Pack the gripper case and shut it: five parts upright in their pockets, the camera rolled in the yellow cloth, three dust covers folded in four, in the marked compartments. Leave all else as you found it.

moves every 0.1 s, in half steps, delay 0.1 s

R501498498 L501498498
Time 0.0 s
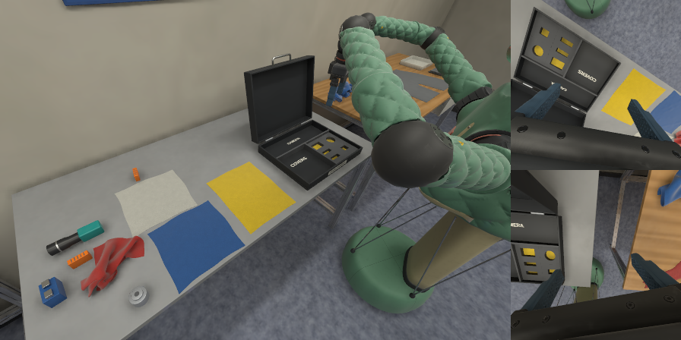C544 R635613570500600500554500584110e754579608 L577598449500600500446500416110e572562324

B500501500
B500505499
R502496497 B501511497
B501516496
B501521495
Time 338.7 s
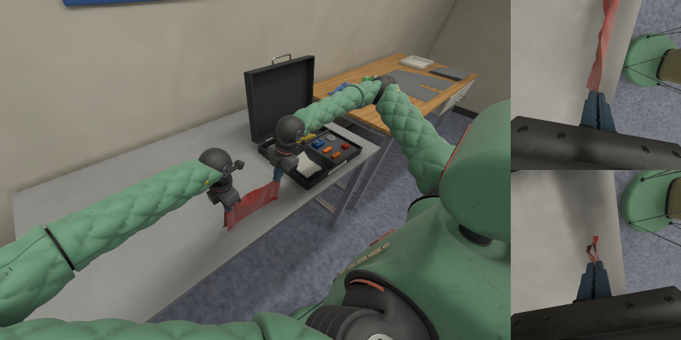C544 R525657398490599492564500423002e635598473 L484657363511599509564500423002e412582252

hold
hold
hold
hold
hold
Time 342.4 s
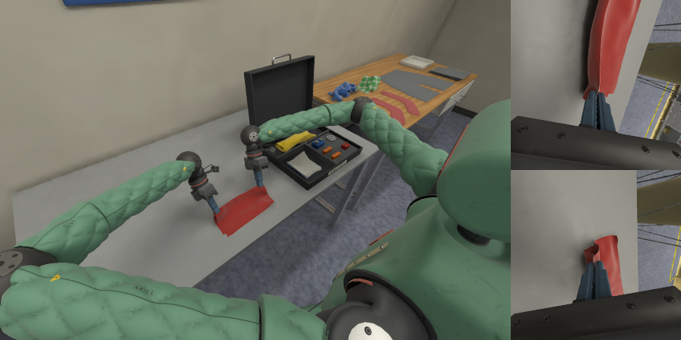C544 R511684415523584450554447435002e621622473 L469684380544584468554447435002e410600282

R483516522485500486500 L482516524483500486500
R482516524484500485500 L482518524483500486500
R482516524484500487500 L482516524484500487500
R482516524486500489500 L482514524488500490500
R482510524491500492500e457520489 L483510522489500491500
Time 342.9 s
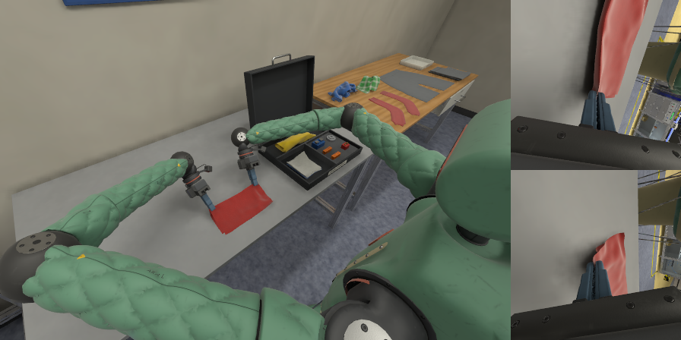C544 R506689422532573439546432443002e612629471 L464689387554572457547432444002e412606293

R486506517493500496500e465508492 L486506517
R492502512e476506494 L492502512
Re486510496 L497498505
hold
hold
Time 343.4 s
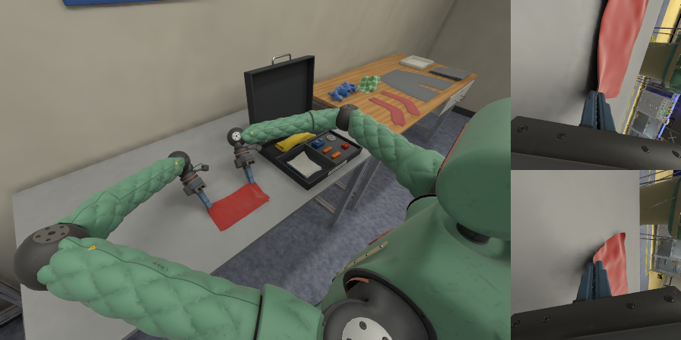C544 R503691425534570437545429445002e609629470 L461690390555570455545429446002e413607296

R500498500
R500498500500500500516 L503498499500500500516
hold
hold
hold
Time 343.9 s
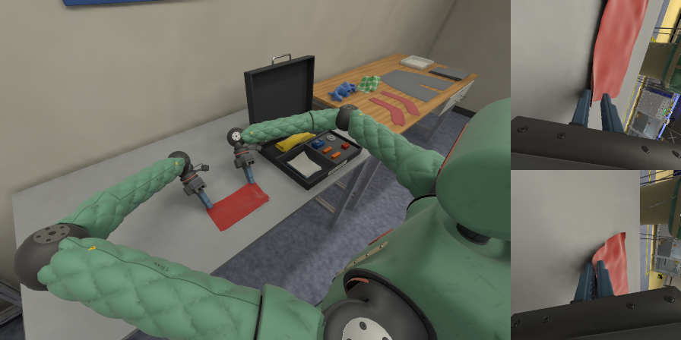C544 R503691425534570437545429445018e609629470 L462691390555570455545429446018e413607296

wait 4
R504496498
hold
hold
hold
R498498503 L498496503
R495496508 L495496508
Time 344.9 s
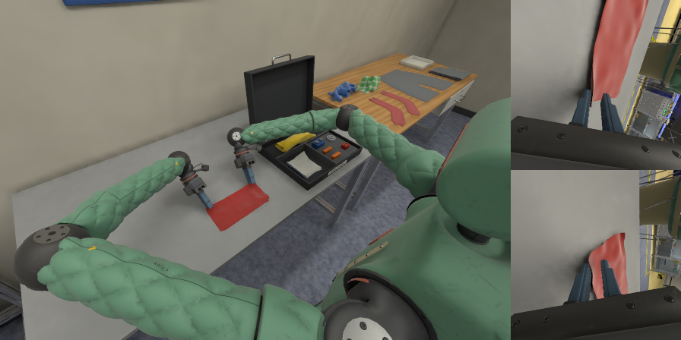C544 R503690425534570437545429445018e609629470 L461691390555570455545429446018e413607297

R487496516 L487496516
R484494521 L484494521
R487488520504498505500 L485488523502500504500
R495480518508496510504 L490482520507500507504
R510472507515494517500 L498474511514500511500
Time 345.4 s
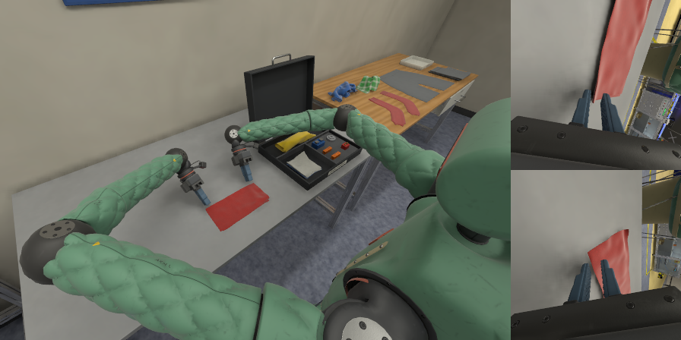C544 R500690429533571438546430445018e607628469 L458690394555571455546430445018e414607299

R524464496521492523507 L506468502519500515507e499472490
R529458492525490528500 L511464498521500519500
R530460494523490527500 L511466498521500519500
R530462494521490526500e541470507 L510468499521500519500
R530464494524490525505e548468507 L512470500521500519505
